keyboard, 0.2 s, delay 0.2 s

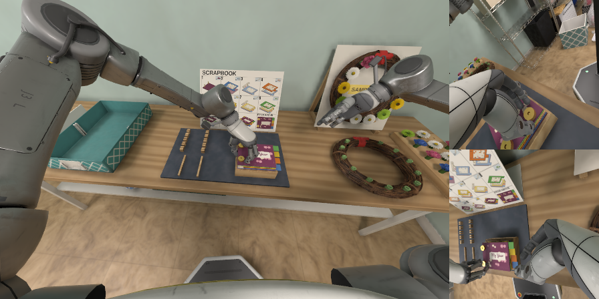R 347 331 428, -84 35 -43, 5 82 57, 5, tips 16 35 135, 17 66 135, 7 47 80, -11 44 71. L 66 459 375, 1 100 0, -87 1 50, 32, tips 15 -27 134, 25 -75 136, 7 -75 135, -11 -43 71. Base. Head -3 48. Camera 566, 0 75 67, 100 0 0

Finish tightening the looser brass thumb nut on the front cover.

L> a39 r28 w3 z11
